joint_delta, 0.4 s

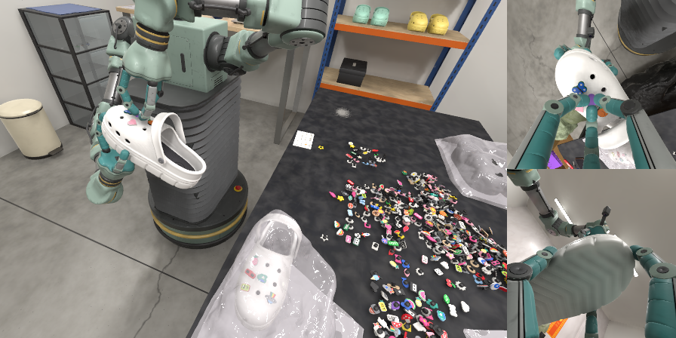R joints 43 -3 -56 56 -24 97 81, 465 126 232, -17 48 86, 87 -33 35, 117, tips 0 -64 148, 58 34 148, -59 34 148. L joints -50 133 73 112 145 -88 82, 451 170 301, 16 -27 -95, -98 6 -18, 8, tips 0 13 147, 10 -6 146, -11 -6 147. Torso joints 167. Camera 847 579 583, -73 -24 -64, -36 93 7

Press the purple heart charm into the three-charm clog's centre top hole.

R500499501501501499500485t498536497i469483499m544469493 L494499509501499495506499t500499500i501500501m503501499
